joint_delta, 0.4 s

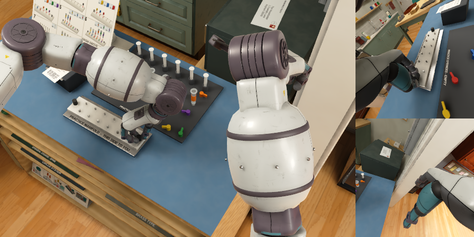R joints 114 31 -46 91 57 -110 42, 792 -156 492, 0 0 -100, 100 0 0, 119, tips 21 -14 152, 30 130 154, 6 130 155. L joints 118 36 -109 95 107 -107 -155, 639 207 52, 0 0 -100, 84 -54 0, 6, tips 21 -44 153, 35 -70 155, 9 -71 154. Torso joints 471. Base. Camera 285 -440 1189, 36 44 -82, 76 -65 -2

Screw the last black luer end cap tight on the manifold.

L501499500500500498500497i500500500m500500500 B500500500
